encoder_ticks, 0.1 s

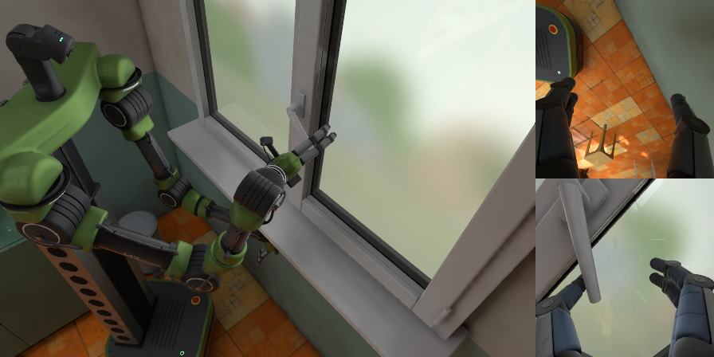R joints 0 54 106 68 -103 21, 682 -16 1540, 65 73 20, 36 -53 77, 78, tips 0 -53 145, 12 42 146, -12 42 147. L joints -17 10 80 -19 -51 -149, 582 95 802, 3 -2 -100, 99 12 2, 126, tips 0 75 145, 12 -74 147, -12 -74 147. Torso joints 687. Camera 632 -682 2081, -8 69 -72, 99 11 0
2045,2667,3255,2817,873,2291,78,0,-53,145,12,42,146,-12,42,147,1854,2159,2954,1837,1462,352,126,0,75,145,12,-74,147,-12,-74,147,687

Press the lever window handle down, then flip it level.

2053,2742,3210,2777,829,2172,56,0,-16,141,12,43,146,-12,43,147,1853,2156,2957,1835,1463,353,126,0,75,145,12,-74,147,-12,-74,147,688
